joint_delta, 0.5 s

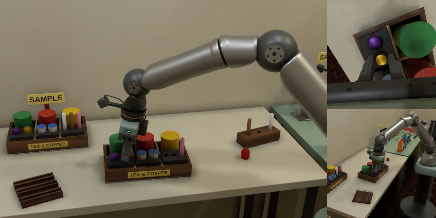R joints 42 41 14 76 -9 56 -7, 587 -344 891, 14 -5 -99, -33 -94 0, 26. Torso joints 420. Camera 745 754 1573, -21 -87 -44, -97 23 2

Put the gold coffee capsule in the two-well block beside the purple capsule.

R500501500501500498500515
